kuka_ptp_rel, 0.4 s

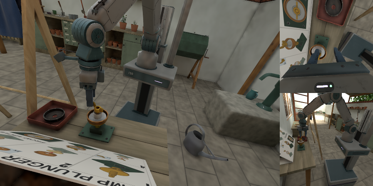R joints -6 39 -16 94 13 48 45, 610 -44 137, 1 0 -100, -86 -51 -1, 50. Torso joints 441. Base. Camera 929 217 424, -83 -21 -51, -34 93 17

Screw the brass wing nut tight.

PTP_REL {A1 -1.13, A2 -2.99, A3 2.11, A4 5.34, A5 -1.91, A6 -2.68, A7 -5.50}
GRIP(49.9)
